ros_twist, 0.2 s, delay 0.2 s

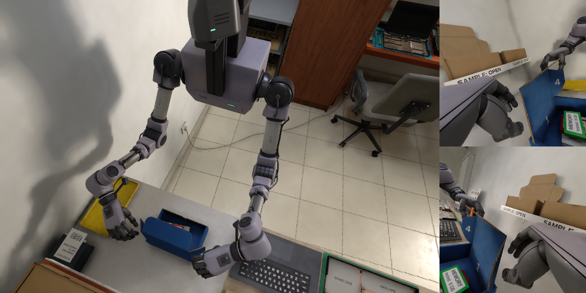R 612 -136 994, 10 54 -84, 74 52 43, 29, tips 15 25 125, 22 69 125, 5 69 125, -13 69 122, -33 70 109. L 612 138 994, 10 -54 -84, -74 52 -43, 29, tips 15 -25 125, 22 -69 126, 5 -69 126, -13 -69 122, -33 -70 109. Base. Camera 713 234 1921, -51 -18 -84, -35 94 1

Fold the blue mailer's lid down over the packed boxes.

right_twist: {linear: {x: -0.020, y: 0.064, z: -0.005}, angular: {x: 0.00, y: 0.00, z: 0.00}}
right_gripper: {position: 0.029}
right_thumb: {thumb_x: 0.000, thumb_y: 0.000, thumb_z: 0.000}
right_index: {index_x: 0.000, index_y: 0.000, index_z: 0.000}
right_middle: {middle_x: 0.000, middle_y: 0.000, middle_z: 0.000}
right_ring: {ring_x: 0.000, ring_y: 0.000, ring_z: 0.000}
right_little: {little_x: 0.000, little_y: 0.000, little_z: 0.000}
left_twist: {linear: {x: -0.017, y: -0.061, z: -0.008}, angular: {x: 0.00, y: 0.00, z: 0.00}}
left_gripper: {position: 0.029}
left_thumb: {thumb_x: 0.000, thumb_y: 0.000, thumb_z: 0.000}
left_index: {index_x: 0.000, index_y: 0.000, index_z: 0.000}
left_middle: {middle_x: 0.000, middle_y: 0.000, middle_z: 0.000}
left_ring: {ring_x: 0.000, ring_y: 0.000, ring_z: 0.000}
left_little: {little_x: 0.000, little_y: 0.000, little_z: 0.000}
cmd_vel: {linear: {x: 0.000, y: 0.000}, angular: {z: 0.00}}
